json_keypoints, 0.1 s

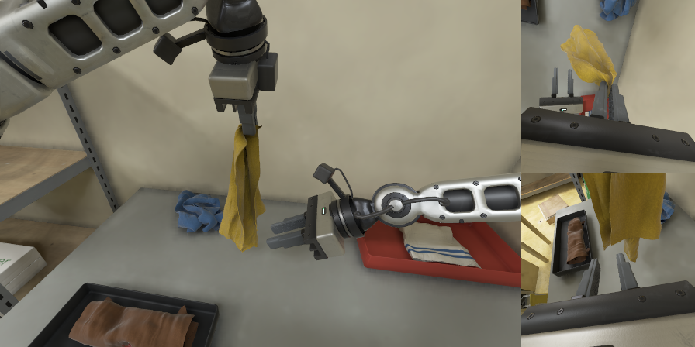R 425 -68 191, 29 80 -53, 94 -34 0, 27. L 485 -27 390, 41 -11 -91, 87 -27 42, 5. Base. Head -6 32. Camera 129 -9 514, 85 -9 -52, -10 -100 0
{"right": {"points": [390.6, -164.1, 254.6, 402.5, -60.5, 190.9, 447.1, -76.5, 190.7]}, "left": {"points": [435.8, -13.8, 499.0, 495.6, -30.0, 395.4, 474.2, -23.4, 385.0]}, "base": [0.0, 0.0, 0.000], "head": [-0.100, 0.551]}

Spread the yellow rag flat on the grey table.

{"right": {"points": [390.7, -164.7, 254.4, 402.6, -60.8, 190.9, 447.2, -76.8, 190.7]}, "left": {"points": [435.7, -14.1, 499.3, 496.4, -30.5, 396.2, 473.3, -23.4, 385.0]}}
